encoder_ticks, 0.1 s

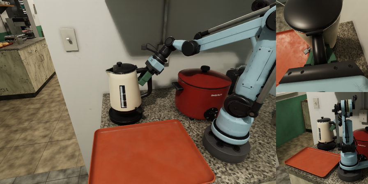R joints 17 -2 115 36 72 113, 400 5 189, 45 44 -77, 70 -71 0, 28. Camera 56 517 478, 50 -71 -49, -82 -57 -1
2237,2020,3354,2453,2869,3334,28

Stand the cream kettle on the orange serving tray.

2248,2005,3338,2477,2867,3320,0
